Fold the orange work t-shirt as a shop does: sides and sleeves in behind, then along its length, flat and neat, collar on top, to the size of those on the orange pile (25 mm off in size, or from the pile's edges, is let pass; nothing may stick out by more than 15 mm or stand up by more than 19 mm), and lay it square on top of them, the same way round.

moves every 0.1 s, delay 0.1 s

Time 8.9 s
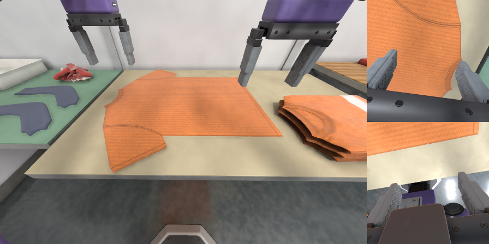C542 R545529313500600500600500499094e588510251 L451527341500600500400500501094e436510268 E501543

hold
E490500
E466502
E432503
E401505
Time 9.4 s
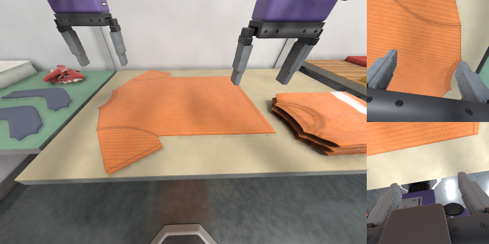C543 R535529318500600500599500511094e585510261 L438527335500600500401500489094e432510260 E494543

E382506
E381506
E397505
E428503
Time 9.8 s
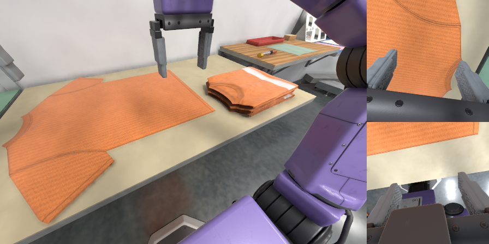C544 R489528325500600500583500556094e560509298 L396526294500600500417500444094e426509225 E466545

hold
hold
hold
hold
